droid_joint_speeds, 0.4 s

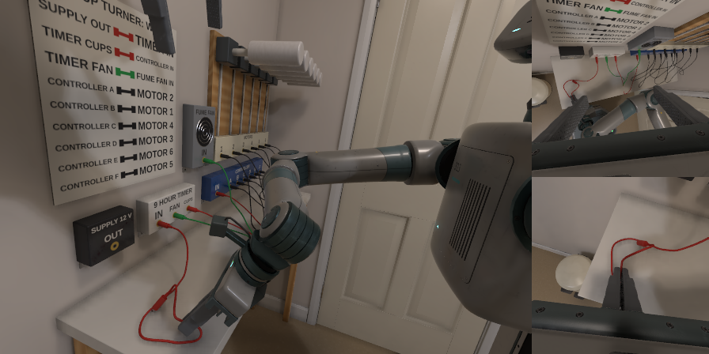R joints 80 -9 -96 101 -136 94 100, 547 217 29, 58 11 -81, 18 -98 0, 3. L joints -31 144 57 82 150 -77 41, 594 164 514, 18 -49 -85, 0 -87 50, 128. Torso joints 659. Base. Camera 336 510 403, 31 -92 -25, -93 -34 10

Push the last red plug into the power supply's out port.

[-0.05, -0.01, -0.03, 0.32, -0.02, 0.23, 0.24, 0.98, 0.00, 0.00, 0.00, 0.00, 0.00, 0.00, 0.00, 0.00, 0.000, 0.000, 0.000, 0.000]
